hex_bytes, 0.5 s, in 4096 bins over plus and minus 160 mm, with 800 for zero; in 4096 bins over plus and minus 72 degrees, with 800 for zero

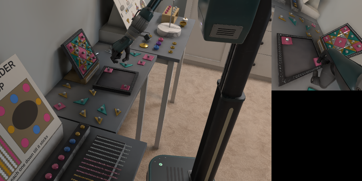R -22 781 1284, -4 100 -3, -84 -5 -54, 13, tips 17 27 107, 17 67 107, 7 44 74, -10 40 66, -22 39 59. Base. Camera 1640, 5 60 80, 100 -8 0

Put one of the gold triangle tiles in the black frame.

3F36848287EC80E6B5DD6800800800800800800800800800800800800800800800800800800
